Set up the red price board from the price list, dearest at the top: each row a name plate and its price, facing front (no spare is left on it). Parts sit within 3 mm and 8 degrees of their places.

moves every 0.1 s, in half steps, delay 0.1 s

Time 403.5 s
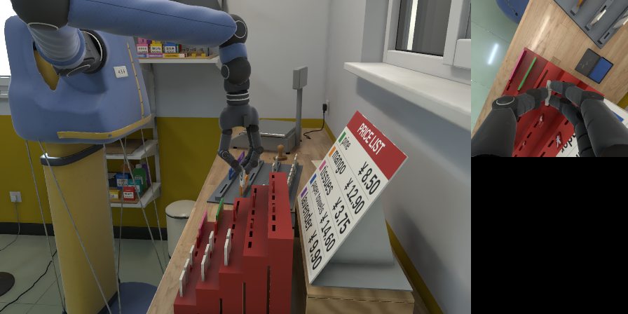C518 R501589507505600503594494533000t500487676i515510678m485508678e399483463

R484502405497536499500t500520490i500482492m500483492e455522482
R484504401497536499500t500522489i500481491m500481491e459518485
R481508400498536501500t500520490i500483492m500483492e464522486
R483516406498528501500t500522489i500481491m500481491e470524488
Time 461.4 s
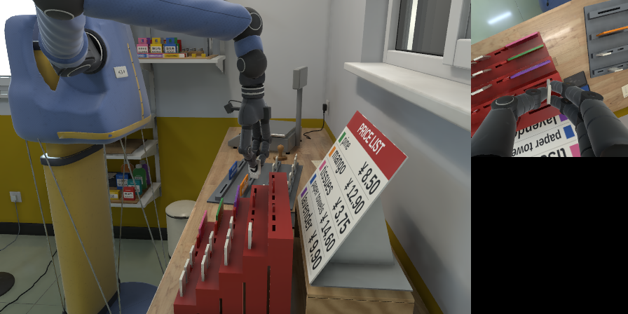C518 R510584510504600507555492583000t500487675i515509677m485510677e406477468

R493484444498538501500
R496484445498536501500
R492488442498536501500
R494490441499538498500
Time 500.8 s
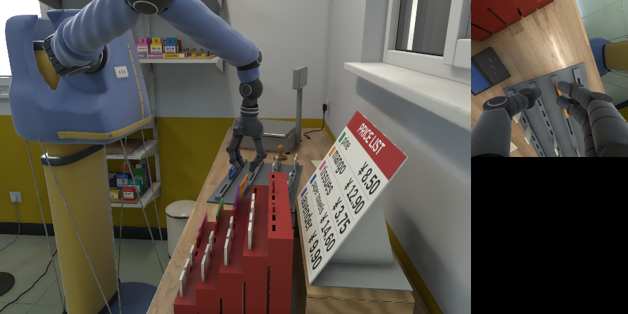C518 R506609571494600504417493555026t500475676i515523678m485523678e447474494

R498518561502462499500
R497522559500466500500
R495526556500470500500
R498530552500480500500
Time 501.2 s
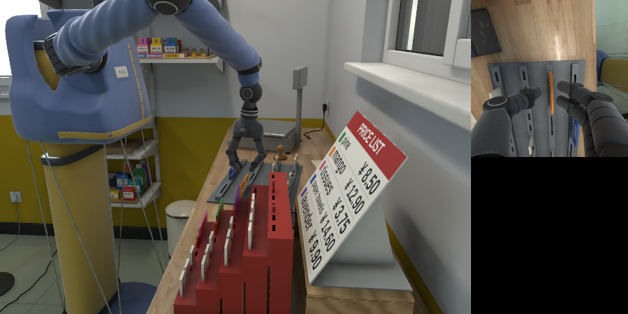C518 R506614583493600502405492531026t500475676i515523678m485523678e456474504

R498532545
R498530529502498499500e521522516
R498524513
R498514504
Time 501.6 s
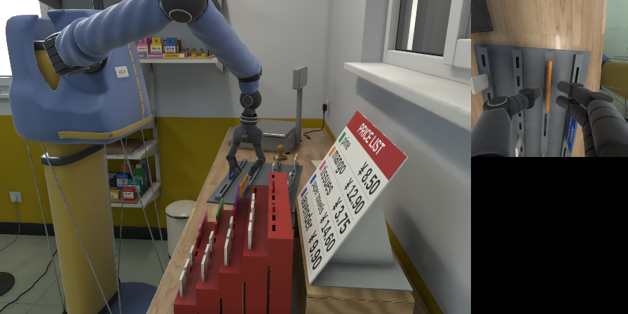C518 R506621591493600502403492524026t500475676i515523678m485523678e463478510

R497506502
R499500503
hold
hold
hold
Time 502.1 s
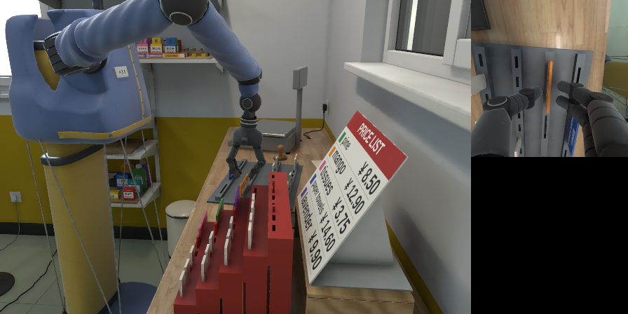C518 R506623591493600503403492524026t500475676i515523678m485523678e464480510

R497498502
hold
R497500502
hold
R498498501
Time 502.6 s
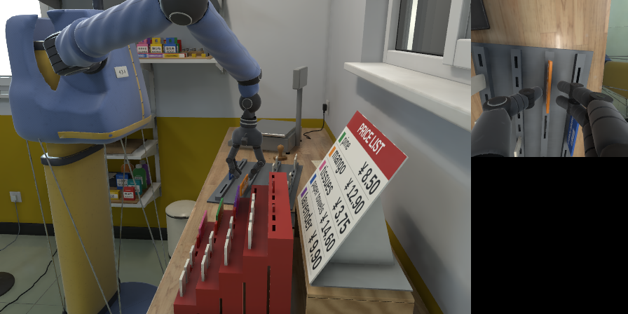C518 R505623591493600503403493524026t500475676i515523678m485523678e464480510

hold
hold
hold
R498508504497500499500t500505500i500494500m500495500
R499518505
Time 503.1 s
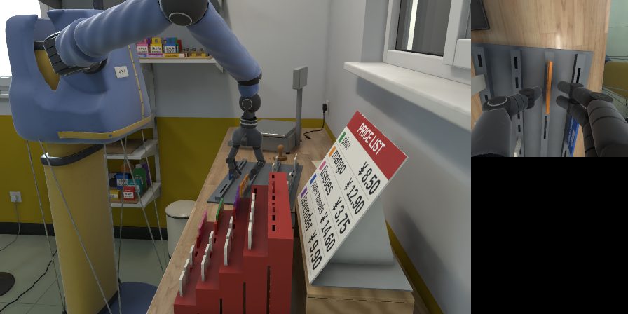C518 R505623591493600502403493524026t500475676i515523678m485523678e464480510

R499524505i500494500m500495500
R500522504t500505500i500494500m500495500
R498516504i500494500m500495500
R498508504t500504500i500494500m500495500
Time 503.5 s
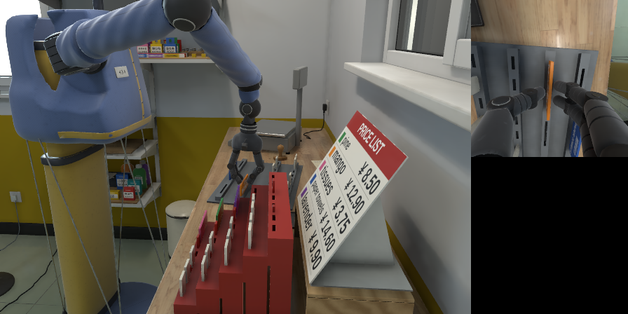C518 R506629591493600501403493524012t500481676i515516679m485517678e466483511

Rt500505500i500494499m500495500
Ri500494499m500495500
Rt500502500i500498500m500495500
Rt500499500i500499500m500494500
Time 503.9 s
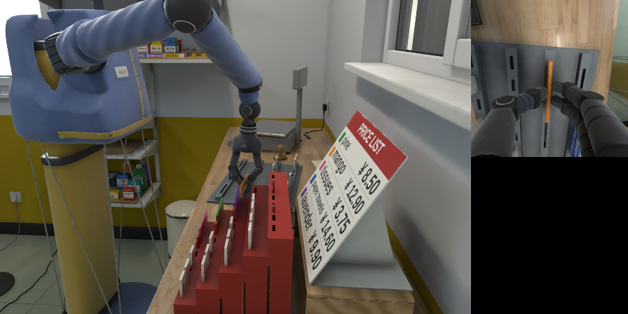C518 R505630591493600501403493524003t500485677i515511679m485512678e466484512

Rt500510496i500492497m500493497
Rt500520490i500485492m500487493
R498496501t500528485i500480490m500482490
R498492501t500526486
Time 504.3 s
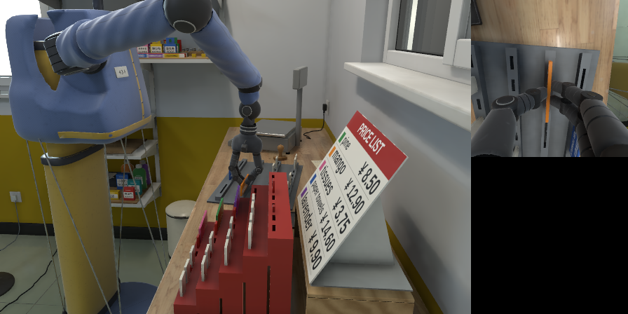C518 R505630591493600501403493524000t500487676i515509678m485510678e466484512

R499484503
R498476504t500525487
R498466501
R500458496500504500500e485476490
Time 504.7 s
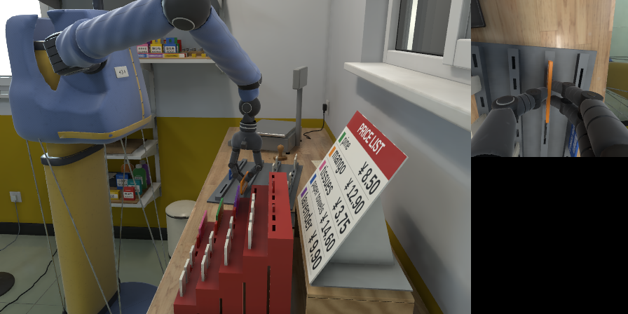C518 R505626591493600501403493524000t500487676i515509678m485509678e466483511

R500458484500514500500e477476481
R497462471500524500500e470482471
R497466463498532501500e467494463
R498468460498536501500e465498460
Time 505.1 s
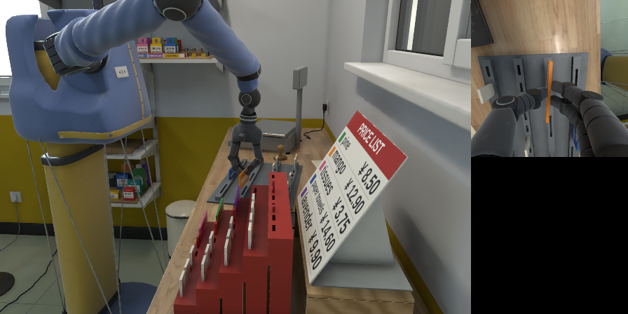C518 R505617585494600502409493540000t500487676i515509678m485509678e459477505

R498474460500536500500e464498461
R497476463500538500500
R498476464498538501500
R499476466498538501500
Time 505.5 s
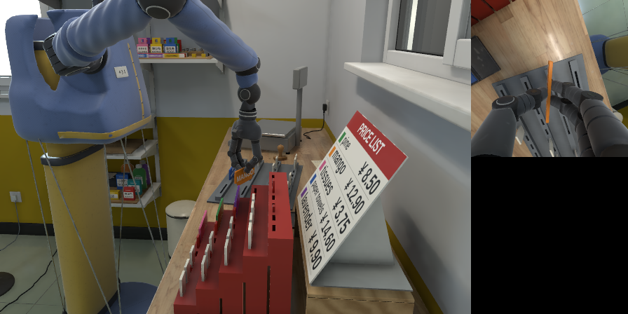C518 R505613577494600504421493561000t500487676i515509678m485509678e453476499

R499478466500536500500
R497480467500538500500
R496480465498538501500e467498471
R497480467498536501500e470498476
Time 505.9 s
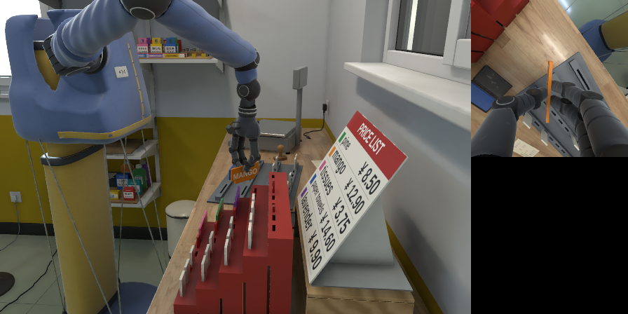C518 R505609569496600506442493581000t500487676i515509678m485510678e445477491

R498480469500536500500e469504474
R496480470500538500500e469506474
R496480470500538500500e470506476
R497482471498538501500e469502474
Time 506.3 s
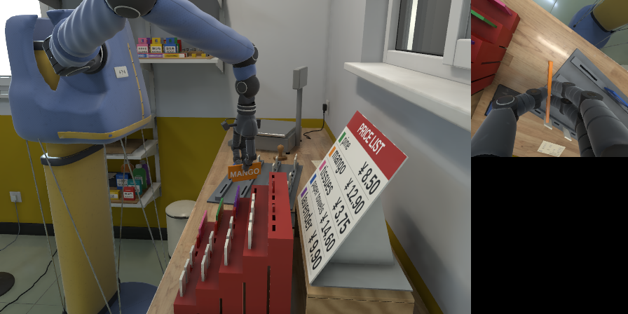C518 R504605562497600507467493594000t500487676i515509678m485509678e438476486

R498480469498538501500
R499480470498536501500
R497480471500536500500m500481490
R497480471499538498500
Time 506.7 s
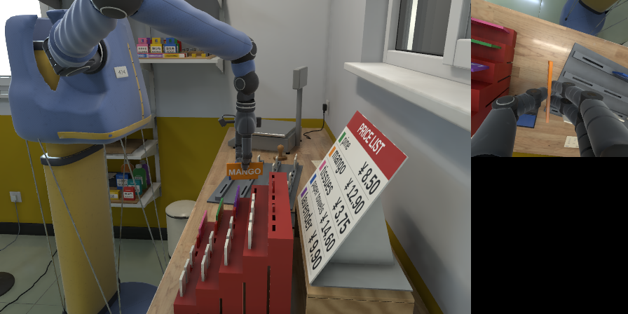C518 R504601554498600507494493600000t500487676i515509678m485509678e432476481

R496480470499538498500
R497480471498538501500e474502483
R500480472498536501500e475498485
R502480471500536500500e476502486
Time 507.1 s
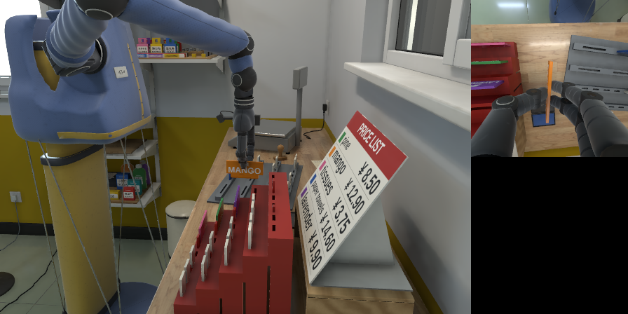C518 R504598547501600507523493597000t500487676i515509678m485509677e425477477

R499480470500538500500e471504482
R499478470500538500500e476504486
R502478471498538501500e479504487
R503478473498538501500e481506488
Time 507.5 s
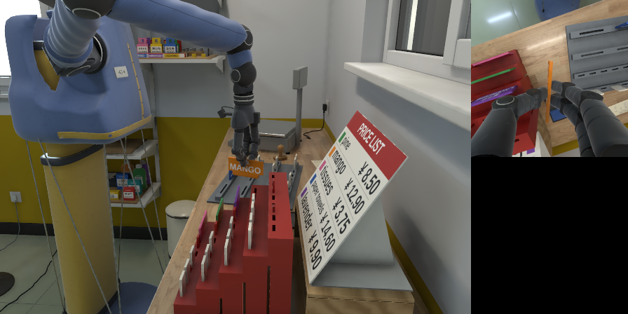C518 R504594540503600507549493587000t500487676i515509678m485509677e419477474

R505478472500538500500e480504489
R505478469500536500500e480502489
R504480470498536501500e482502489
R504482470498538501500e486504492
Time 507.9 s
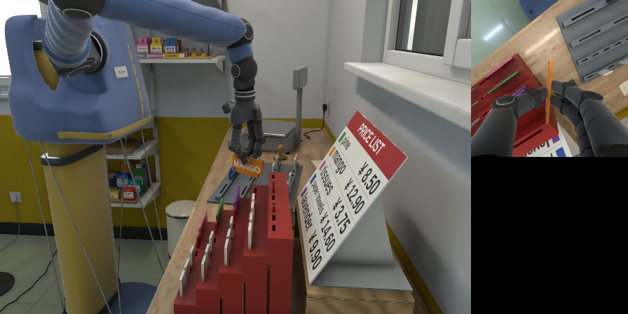C518 R506590533504600506571493570000t500487676i515509678m485509677e415477472

R505484469499538498500e483506491
R504486467499538498500e483506491
R504486467500538500500
R504488467500536500500
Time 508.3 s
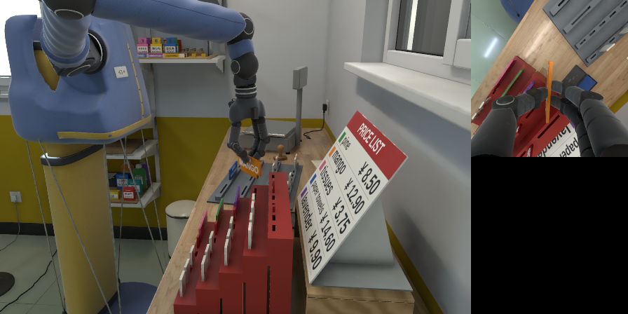C518 R507587526506600504588493546000t500487676i515509678m485509677e412477470

R506490466498536501500
R505492465498538501500
R504494463499538498500
R503496461499536498500e483506491
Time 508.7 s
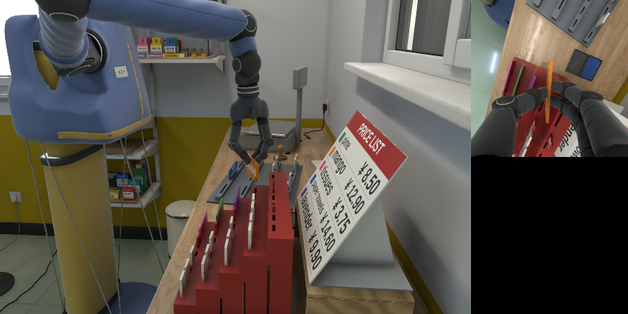C518 R508586517506600503598494520000t500487676i515509678m485509677e409478468

R503498461500534500500
R502500464498532501500
R502508464498524501500
R502514467499514498500
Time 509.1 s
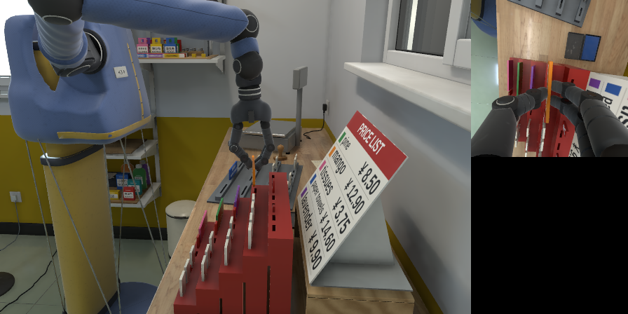C518 R509587507506600501600494493000t500487676i515509678m485509677e406480467

R501518478
R499516491
R500512500
R498506504
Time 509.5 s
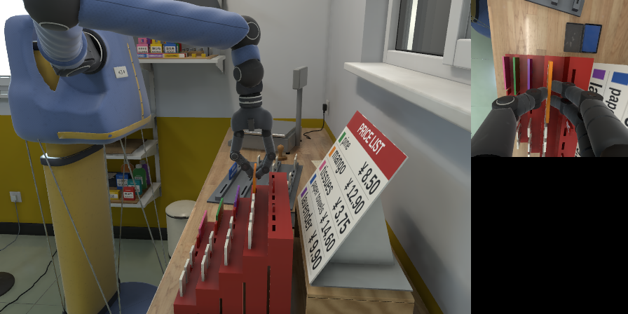C518 R510590504507600501599493491000t500487676i515509678m485509677e405482466

hold
hold
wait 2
R499496503
R500496504
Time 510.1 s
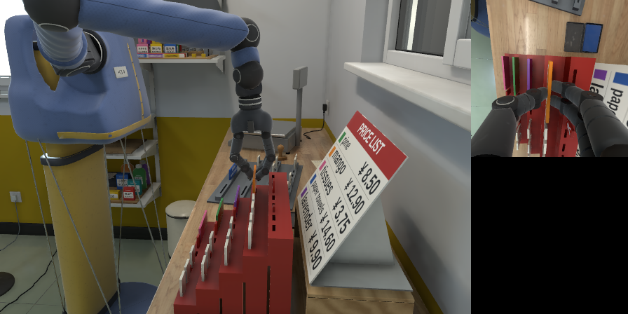C518 R510591504507600500599493491000t500487676i515509678m485509677e405483465

hold
R500496504
hold
hold
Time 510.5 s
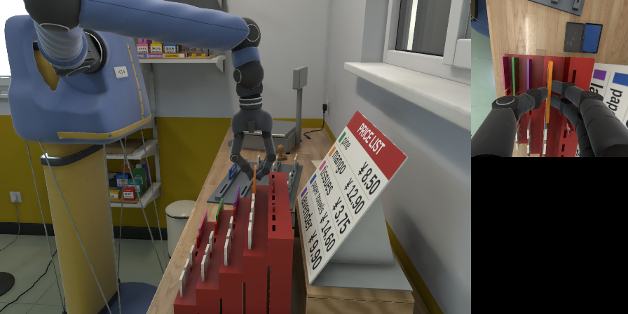C518 R510591504507600500599493491000t500487676i515509678m485509677e406483466

hold
R497500502500502500500
R497504502
R499506503
R499508503e505502501
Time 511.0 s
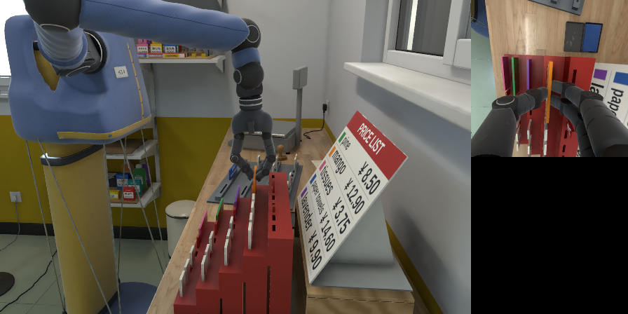C518 R510592504507600500599493490000t500487676i515509678m485509677e406483465

R498508504
R498506504
R498506504
R499508503
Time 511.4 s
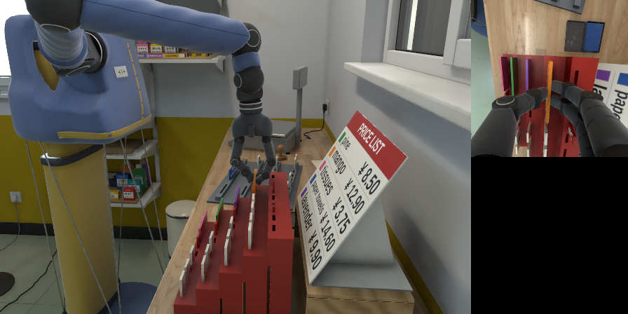C518 R510595504507600500599493490000t500487676i515509678m485509677e406484466

R499508503
R499506503
R498504504
R498504504
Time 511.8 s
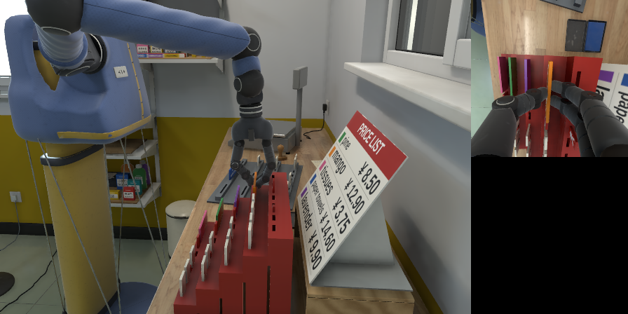C518 R510597504507600500599493490000t500487676i515509678m485509677e407485466

hold
hold
Rt500517492i500486494m500486494
R498500504t500505498i500496498m500496498
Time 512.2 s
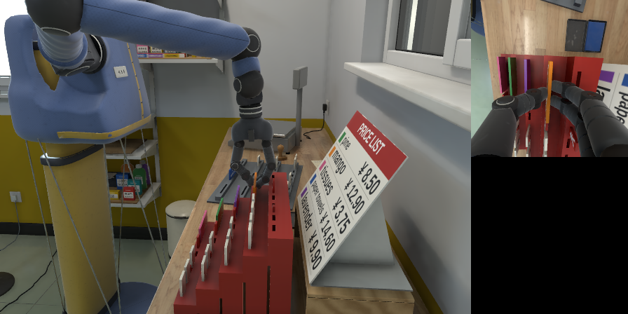C518 R510597504507600500599493490000t500487676i515509678m485510677e407485465

R498498504t500499500i500501500m500501500
R498496504t500498500i500502500m500502500
R497490502t500497500i500503500m500503500
R498480504t500496500i500505500m500505500
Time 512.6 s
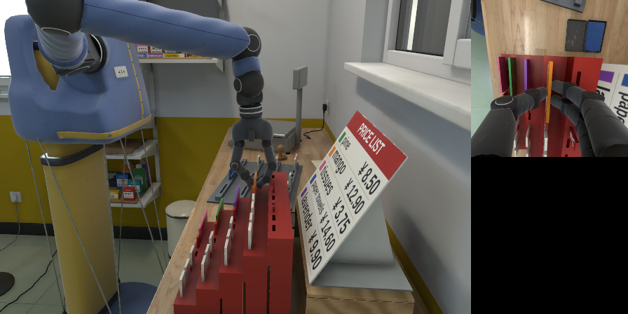C518 R510597504507600500599493490005t500485676i515512678m485512678e407485465

R501466509500498500500t500489500i500511500m500511500
R504458519500494500500t500492500
R511466542498484501500e522478515
R518478563498472501500e538478522
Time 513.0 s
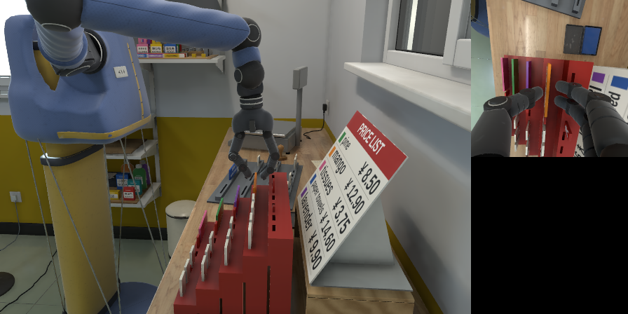C518 R511590506507600501600493494023t500476676i515522678m485522678e406483466

R524488574500466500500e547484526
R523492575501464502500t500499501
R520496574500462500500
R520498571500462500500
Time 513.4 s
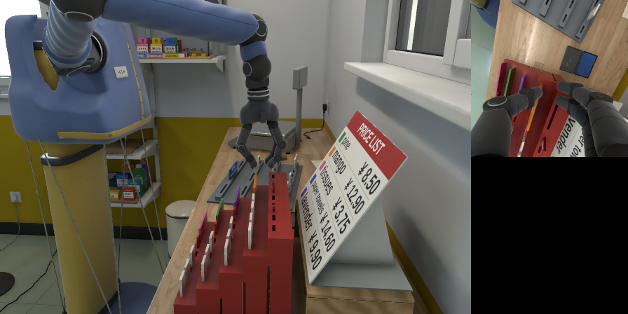C518 R516588522506600502598494519026t500475676i515523678m485523678e416478472

R519500570500462500500e546494527
R520502567500462500500e544492528
R520502567502462499500e541494527
R519504565502464499500
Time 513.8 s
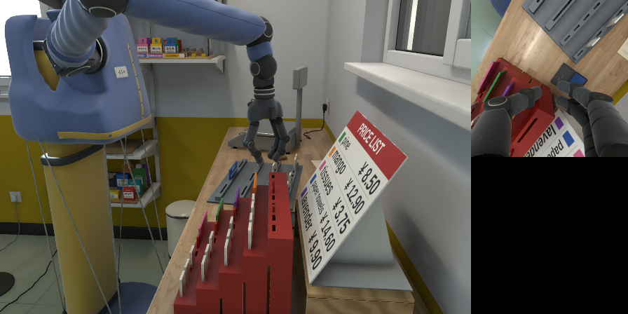C518 R521589536505600503588494547026t500475677i515523678m485523678e426476478

R518506563500462500500
R519506561500462500500
R519508561500464500500
R518510559502464499500e542498533
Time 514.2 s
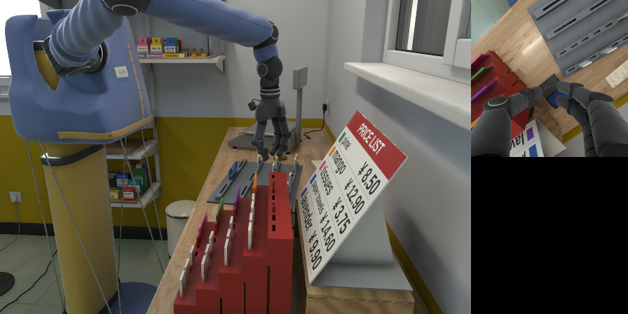C518 R526591549504600505572494570026t500475677i515523678m485523678e436475485

R518512559502462499500
R518512559499462498500
R518514559499462498500
R518514559500462500500
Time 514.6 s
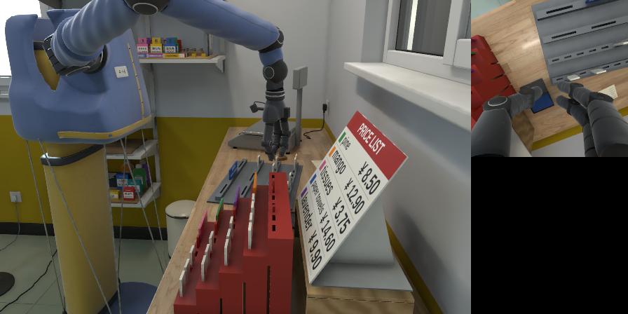C518 R530594562503600505549494587026t500475677i515523678m485523678e446474493

R517514557502462499500e539500540
R519514556502462499500e540502541
R517514557500464500500e540506541
R517514557500464500500e541506543
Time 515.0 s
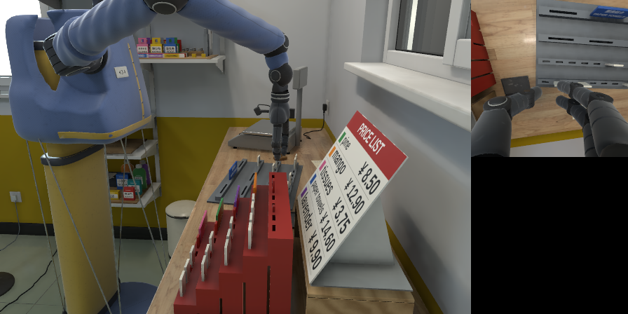C518 R534598574501600507522493597026t500475677i515523678m485523678e455473502

R517512557499462498500e539504544
R518510559501462497500e538504545
R517510557502462499500e537504548
R519508556500462500500
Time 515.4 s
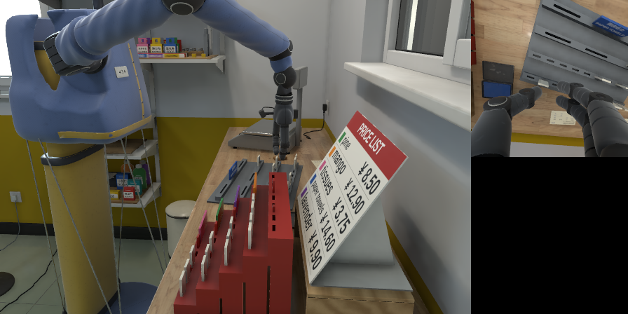C518 R539602586499600507494493600026t500475677i515523678m485523678e463473512

R518508559499464498500
R518508559501464497500
R518508559502462499500
R518510559500462500500e535502561
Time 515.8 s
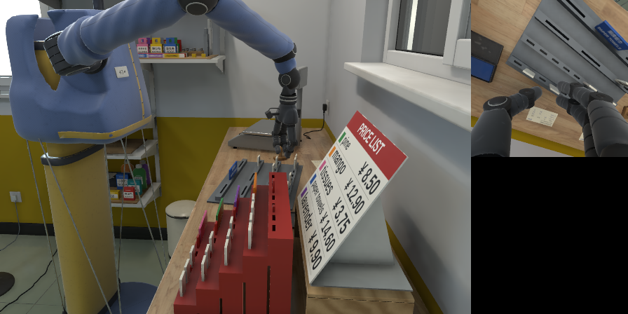C518 R543604598498600506466493594026t500475677i515523678m485523678e471473523

R519510561499464498500e534498566
R520510562499462498500e533502564
R518510563500462500500e532508563
R518512563502464499500e531508565
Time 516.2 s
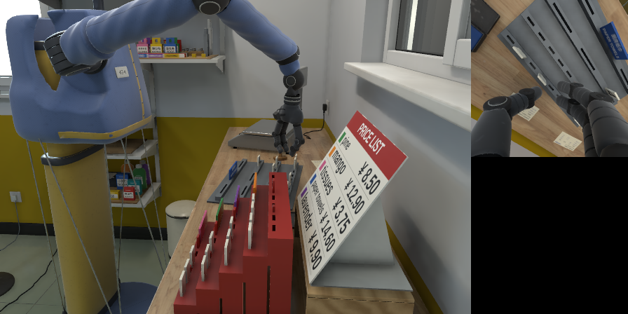C518 R548606611496600505441494580026t500475677i515523678m485523678e478472537

R519514565501464497500
R520512567499462498500
R521514569500462500500
R523516572500462500500
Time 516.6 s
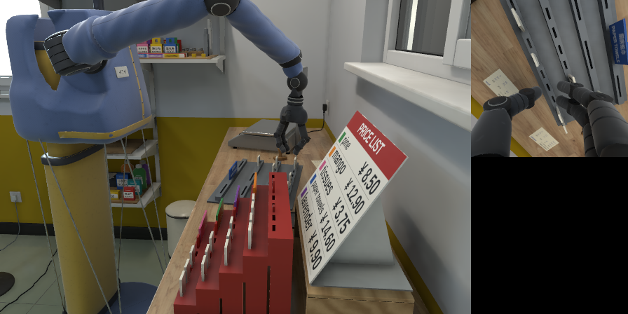C518 R552610625494600504421493560026t500475677i515523678m485523678e484473552

R524520574501462497500e524512585
R524520577501464497500
R523520575499466498500
R522522570499470498500
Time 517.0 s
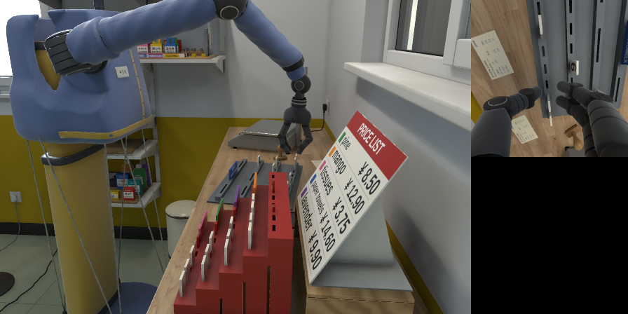C518 R558615641494600502407493536026t500475677i515523678m485523678e489475571

R518524563502482499500
R517524553502492499500e517554541
R510522533e514552524
R504518519e509536516
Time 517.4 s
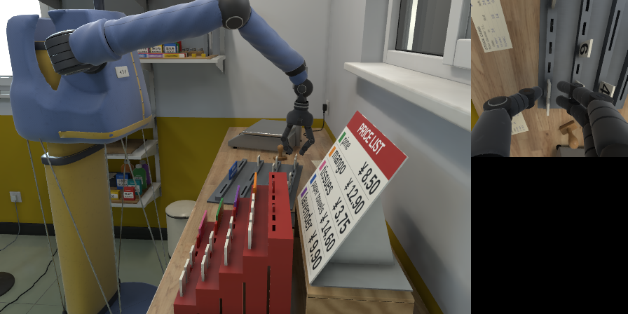C518 R562620653493600502403493524026t500475677i515523678m485523678e493482585

R500512507
R498506504
hold
hold
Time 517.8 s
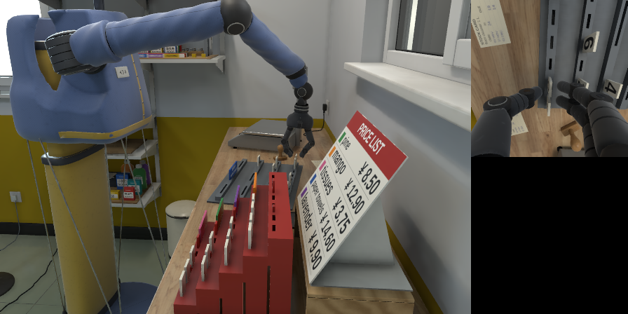C518 R563623654494600502403493524026t500475677i515523678m485523678e494486587

hold
hold
R497500499
R499500498
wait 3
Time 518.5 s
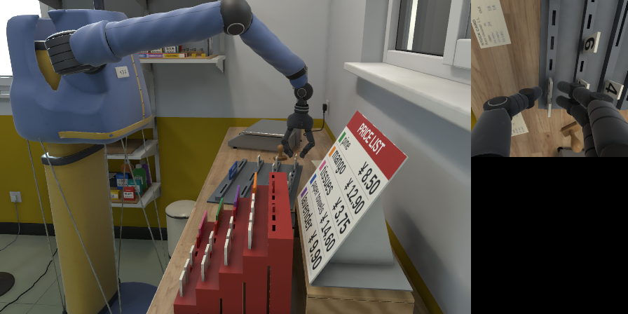C518 R563623654494600502403493524026t500475677i515523678m485523678e494486586

R493506504t500506500i500495500m500496500
R491518505
R493524504t500506500i500495500m500496500
R498522504t500506500i500495500m500495500
R498516501t500506500i500495500
